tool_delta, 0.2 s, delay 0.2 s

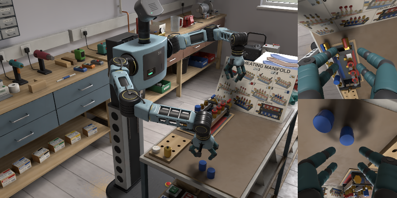R 222 801 1033, 14 92 36, -93 0 37, 44, tips 18 -30 131, 19 30 131, -19 29 131, -19 -30 131. L 461 658 1514, 0 100 0, 62 0 -78, 37, tips 19 27 131, 19 -27 131, -19 -26 131, -19 27 131. Base. Camera 889, -1 46 89, 100 2 0

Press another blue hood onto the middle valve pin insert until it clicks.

R505499510500501500500t500500500i500500500m500500500r500500500 L500500500500500500500i500500500m500500500r500500500 B500500500
